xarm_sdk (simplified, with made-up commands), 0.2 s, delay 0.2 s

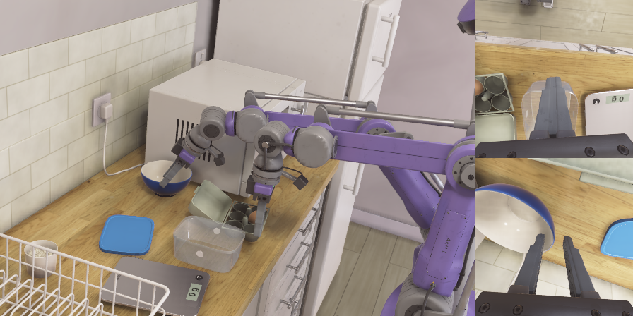R 686 36 994, 52 -1 -85, -26 95 -17, 28. L 347 183 1026, 0 0 -100, -21 98 0, 0. Camera -33 1355 1771, 33 -85 -42, -90 -41 12
right.set_servo_cartesian([685.5, 35.8, 994.1, -168.7, 29.6, -158.9])
right.set_gripper_position(298)
left.set_servo_cartesian([347.1, 183.1, 1026.3, 179.9, -0.2, -167.7])
left.set_gripper_position(0)

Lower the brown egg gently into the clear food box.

right.set_servo_cartesian([699.1, 35.6, 974.8, -168.8, 29.4, -159.1])
left.set_servo_cartesian([346.8, 183.1, 1026.3, 179.9, -0.2, -167.7])
